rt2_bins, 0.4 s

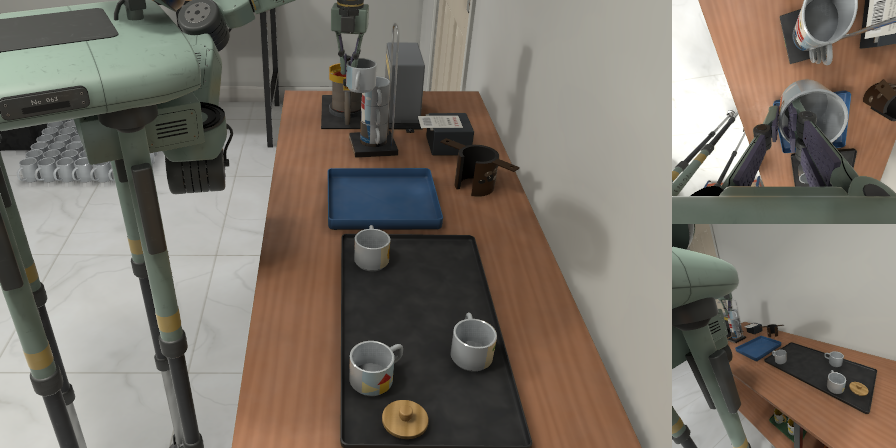R 683 240 1076, -1 0 -100, 83 -55 -1, 11. Base. Camera -27 -1161 1674, 36 74 -56, 90 -43 1

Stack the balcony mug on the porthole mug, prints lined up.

0 165 164 131 128 128 181 255 128 128 128
